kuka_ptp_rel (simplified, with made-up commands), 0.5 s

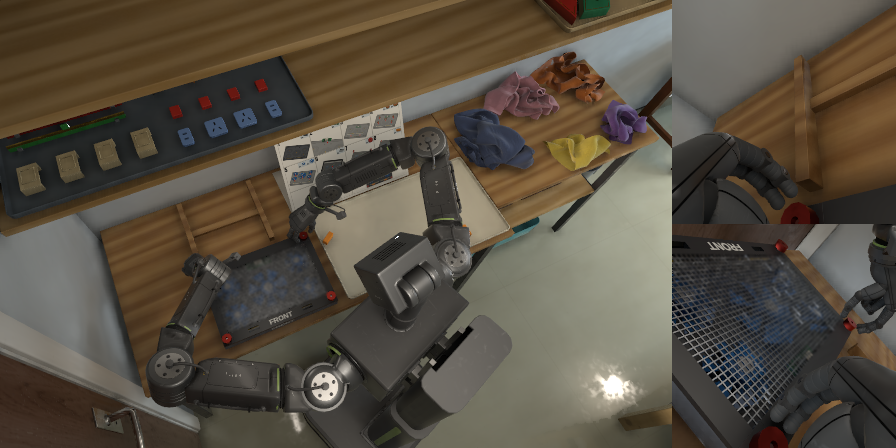R joints 103 46 -119 111 108 -34 -28, 458 -90 54, 0 -2 -100, 18 98 -2, 35, tips 13 16 105, 20 63 106, 5 63 106, -8 34 56, -18 33 50. L joints 101 48 -117 107 52 -58 81, 567 201 55, 0 0 -100, -100 -10 0, 34, tips 13 -16 104, 20 -62 105, 6 -63 105, -9 -34 55, -18 -33 50. Torso joints 603. Base. Camera -42 341 1362, 31 -36 -88, -70 -71 4

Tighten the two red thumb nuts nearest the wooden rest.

R: PTP_REL {A1 -6.43, A2 -10.03, A3 8.67, A4 -17.51, A5 14.36, A6 -30.19, A7 -45.27}
L: PTP_REL {A1 5.32, A2 -14.48, A3 -7.61, A4 -8.32, A5 14.32, A6 -16.99, A7 33.82}
L: GRIP(34.6)
SET_torso({t1 -1.9})
